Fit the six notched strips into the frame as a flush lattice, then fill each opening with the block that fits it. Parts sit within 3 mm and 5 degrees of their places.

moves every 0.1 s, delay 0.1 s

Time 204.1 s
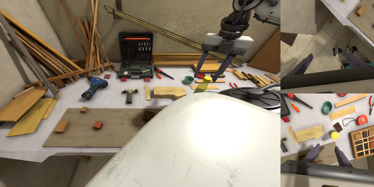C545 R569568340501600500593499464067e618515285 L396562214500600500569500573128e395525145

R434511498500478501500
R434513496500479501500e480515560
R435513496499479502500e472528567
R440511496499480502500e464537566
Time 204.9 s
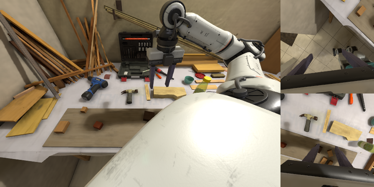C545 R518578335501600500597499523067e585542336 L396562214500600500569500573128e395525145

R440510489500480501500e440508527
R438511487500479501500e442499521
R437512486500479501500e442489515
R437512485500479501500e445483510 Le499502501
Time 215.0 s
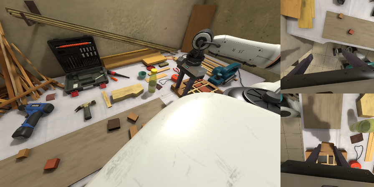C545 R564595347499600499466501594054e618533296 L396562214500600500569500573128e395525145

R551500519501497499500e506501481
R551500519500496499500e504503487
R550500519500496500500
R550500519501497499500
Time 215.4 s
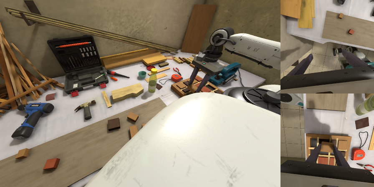C545 R586595355499600499462500592054e620533289 L396562214500600500569500573128e395525145

R550500519501497499500
R550500520500496499500e499501504
R550501520500496499500e498504508
R546503518501497499500
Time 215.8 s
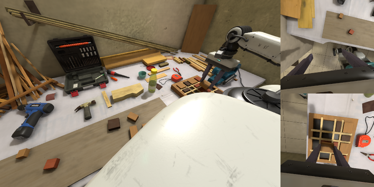C545 R609595364499600499457500590054e620533290 L396562214500600500569500573128e395525145

R539506515501497499500
R524510510
R509512505
R501508502
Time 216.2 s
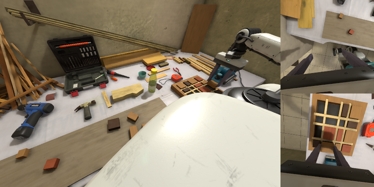C545 R620599368500600500455500589054e619533293 L396562214500600500569500573128e395525145

R499503500
hold
hold
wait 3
R499504501501500500500
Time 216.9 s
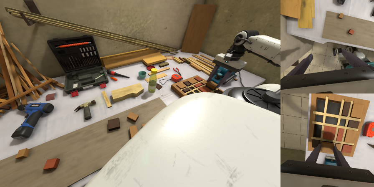C545 R620600368500600500455500589054e619534293 L396562214500600500569500573128e395525145

R499507501
R500507500
R500506500
R500507500
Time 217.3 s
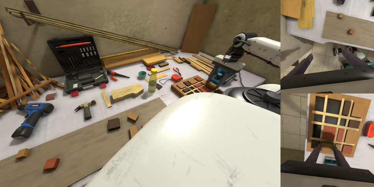C545 R620602368500600501455499589054e619534292 L396562214500600500569500573128e395525145

R500508500
R500508500
R500506500
R500505500500500500500
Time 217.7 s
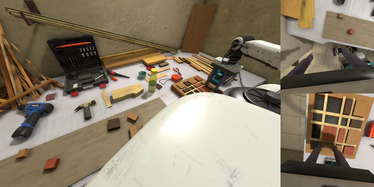C545 R620605368500600501455499589054e620535292 L396562214500600500569500573128e395525145

hold
hold
R500504500498500499510
R500504500498500499503
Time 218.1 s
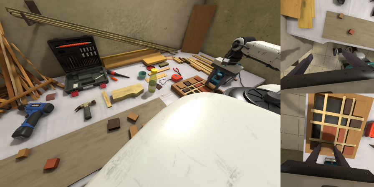C545 R620605368499600502455498589054e620535292 L396562214500600501569500573128e395525145

R500500500
R500491500e499501503
R500487501
R500492500500500500500
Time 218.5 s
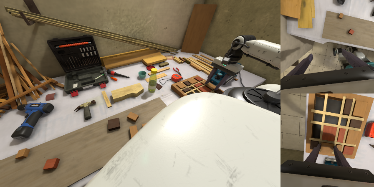C545 R620601368500600501455499589057e619534292 L396561214500600500569500573128e395525145

hold
R501500499
hold
hold
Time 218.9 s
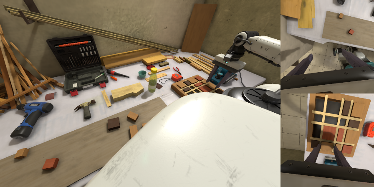C545 R620600368500600501455499589057e619533292 L396561214500600500569500573128e395525146

hold
R494496498
R485492494500501500500
R472493488
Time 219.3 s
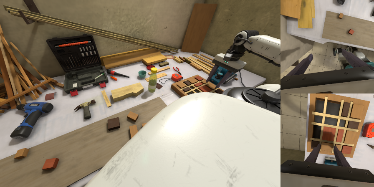C545 R617598367500600501455499589057e620533291 L396561214500600500569500573128e395525145

R460496483500501500505
R453498481500502500500e503501489
R451499480499502501500e502503493
R451500479499502501500e500501499
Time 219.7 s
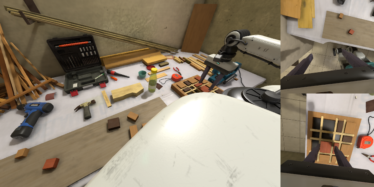C545 R598597359500600502457499590062e621533286 L396561214500600500569500573128e395525146

R451501478e500499500
R450500479499502501500e499500505
R450500479499502501500e498502510
R451500479499502501500
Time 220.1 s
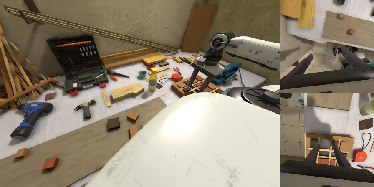C545 R576597350501600501460499592062e620532289 L396561214500600500569500573128e395525146

R451500479
R451501479500502501500
R451500480e488503529
R451500480499502501500e485507535
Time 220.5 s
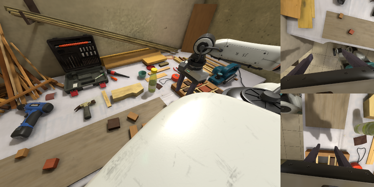C545 R555597341500600501462499593062e617532299 L396561214500600500569500573128e395525146

R451500479499502501500
R450500479500502501500
R451500479499502500500
R451500479499502500500
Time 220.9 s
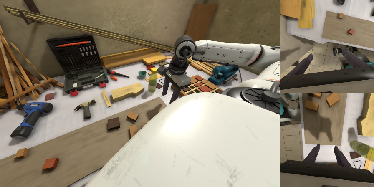C545 R533597332501600501465500594062e606534318 L396561214500600500569500573128e395525146

R451501479499502501500
R451500479500502501500
R451500479500502501500
R451500479499502501500
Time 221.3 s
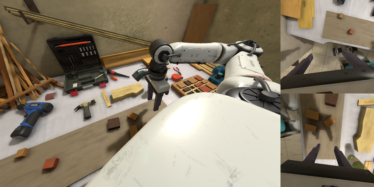C545 R511597322501600501468500595062e584538337 L396561214500600500569500573128e395525146

R451500480499502501500e437504526
R451500480500502501500e437502520
R450500479500502501500e436502514
R451500478
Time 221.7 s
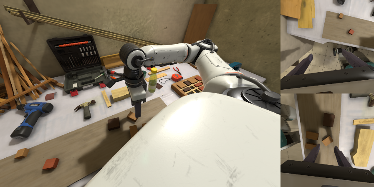C545 R490597313501600500471500596062e556540347 L396561214500600500569500573128e395525146

R452500479500501501500
R455501481500502501500
R461502484
R476506490
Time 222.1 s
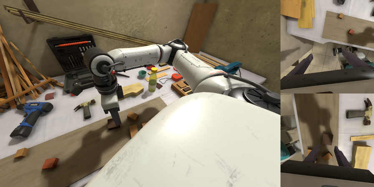C545 R470597305501600500473500596062e532541346 L396560214500600500569500573128e395525146

R490510496
R498508499
hold
R500500500
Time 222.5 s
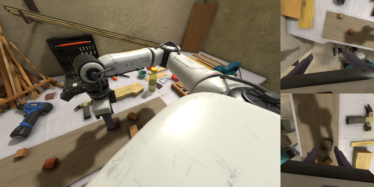C545 R468600304500600500473500596062e530542346 L396560214500600500569500573128e395525146

hold
hold
R501509500 Le501495498
R501518501
R501518501
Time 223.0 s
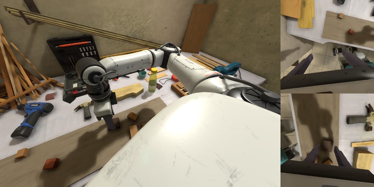C545 R468605304500600500473500596062e530545346 L396562214500600500569500573128e395525145

R500513500
R500507500
hold
hold
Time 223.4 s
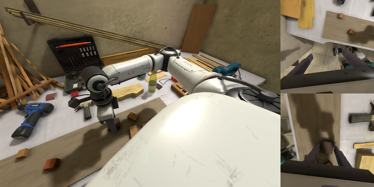C545 R468609304500600500473500596062e531547345 L396562214500600500569500573128e395525145

R500500500500500500460
R500500500500500500460
R500500500500500500460
hold
R500500500500500500460
R500500500500500500490
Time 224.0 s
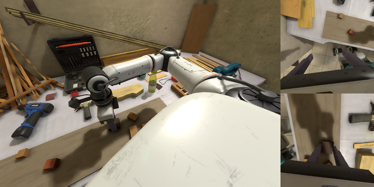C545 R468609304500600500473500596049e531547345 L396562214500600500569500573128e395525145

R500500500500500500490
R500500500500500500490
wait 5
R500490500
R502480501
R512472505500504500500
R525469510500509500500
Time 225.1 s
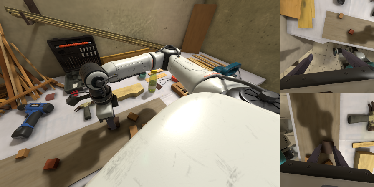C545 R469603305500600500473500596049e533543346 L396562214500600500569500573128e395525145

R538477515500513499500
R546488518499516499500
R549495519499517499500
R550498519500517499500
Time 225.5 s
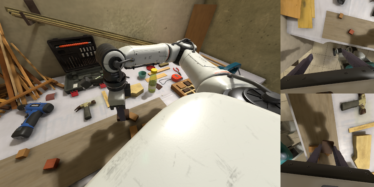C545 R486595311499600499494500600049e555540347 L396562214500600500569500573128e395525145

R550500520501517499500
R550500520500518499500
R550500521500518499500
R550500522500517499500
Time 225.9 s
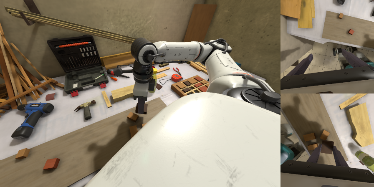C545 R508594320499600500521500598049e584538337 L396562214500600500569500573128e395525145

R550500521500517499500
R550500520500517500500
R550500519501518500500e545493451
R551500518501518499500e536497452
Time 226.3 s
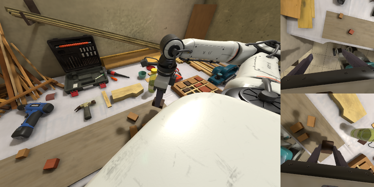C545 R530595329499600500545501589049e607534316 L396562214500600500569500573128e395525145

R550500519500517499500
R550500520500517499500
R550500520500518499500
R550499520500518499500e514498465
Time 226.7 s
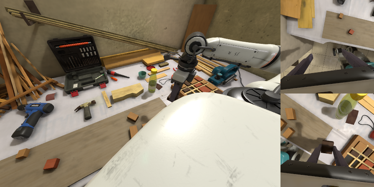C545 R552595337499600500567501574049e618532297 L396562214500600500569500573128e395525145

R550499520501517499500e510500470
R549500520501517499500e507500476
R546503518500516500500e504500483
R539506515500514500500
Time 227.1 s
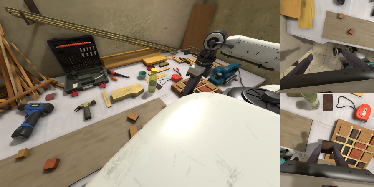C545 R574595346499600500585501553049e621532286 L396562214500600500569500573128e395525145

R524510510501508499500
R509512504
R501508501500500499500
R499503500
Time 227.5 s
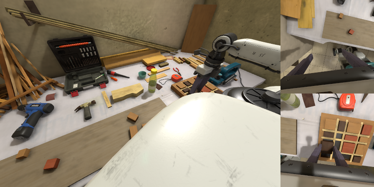C545 R583599349500600500590500545049e621532284 L396562214500600500569500573128e395525145

hold
hold
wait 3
R500501500
R499502501
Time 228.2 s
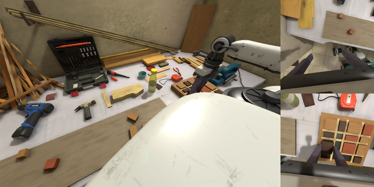C545 R582600349500600500589500545049e621532284 L396562214500600500569500573128e395525145

R500504501
R500506500
R500506500
R500506500
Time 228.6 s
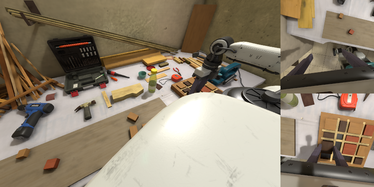C545 R582602349500600500589500545049e621532285 L396562214500600500569500573128e395525145

R500507500
R500507500
R500507500501500500500
R500506500
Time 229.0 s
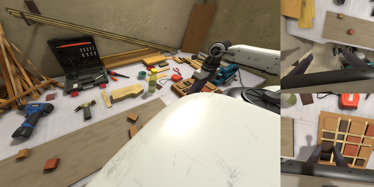C545 R582605349500600500589500545049e621532285 L396562214500600500569500573128e395525145

R500503500
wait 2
R500501500500500500510
R500501500500500500509
hold
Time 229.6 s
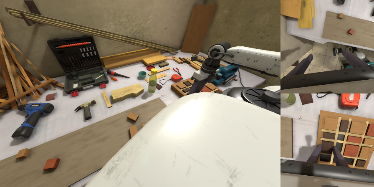C545 R582606349500600501590500545049e621532285 L396562214500600500569500573128e395525145

hold
hold
R500499500
R500494500
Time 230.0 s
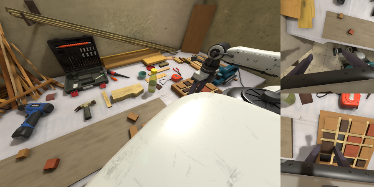C545 R582606349500600501589500545058e621532285 L396562214500600500569500573128e395525145

R500486500e500501499
R500486500e500503500
R500493500
hold
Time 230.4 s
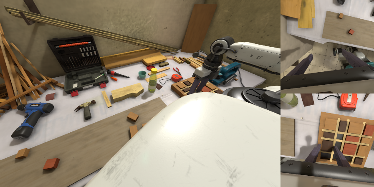C545 R582601349500600501590500545058e621533284 L396562214500600500569500573128e395525145

hold
hold
R494495497500499500500
R486492493500497500500
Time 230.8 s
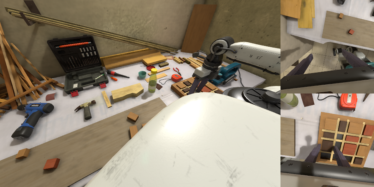C545 R581600349500600501589500545058e621533284 L396562214500600500569500573128e395525145

R473493486500494500500
R461496480500491500484
R455498477499490500500e496503517
R453500476499490500500e495505522
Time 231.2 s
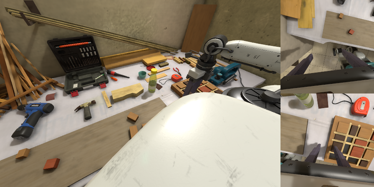C545 R566598341500600501583499555058e620532289 L396562214500600500569500573128e395525145

R453500476500490501500e491502526
R453500476500489501500e489502531
R451500482499489501500e481504543
R449500488499489501500
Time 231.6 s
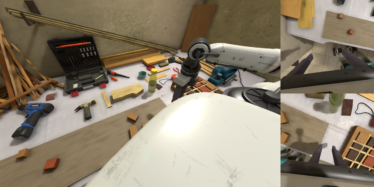C545 R545599332500600501573499568042e615534304 L396562214500600500569500573128e395525145

R448501490499490500500
R448500488500490500500
R450500484500490501500
R451500479499491501500
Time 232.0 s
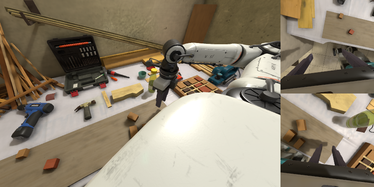C545 R523598326501600501562499579042e597536327 L396562214500600500569500573128e395525145

R453500475499491501500
R456500471500490501500
R459500466500490501500e439503527
R461500463500490501500
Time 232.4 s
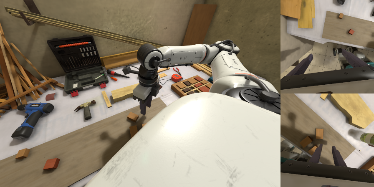C545 R503598313500600500550500587042e572539343 L396562214500600500569500573128e395525145

R461500465500490500500
R459500469499489500500
R455500472499489501500
R453500474499489501500
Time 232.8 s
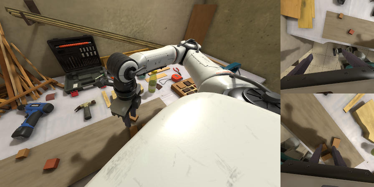C545 R485598300500600500535500594042e542541347 L396562214500600500569500573128e395525145

R453500475500490501500
R453500476500490501500e445497487
R453500476499489501500
R452500476499489501500
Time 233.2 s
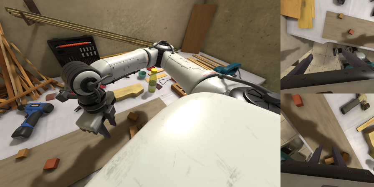C545 R464598289501600500520500598042e516540342 L396562214500600500569500573128e395525145

R452500476500490501500
R452500476500490501500
R452500476500489501500
R453500477500489501500
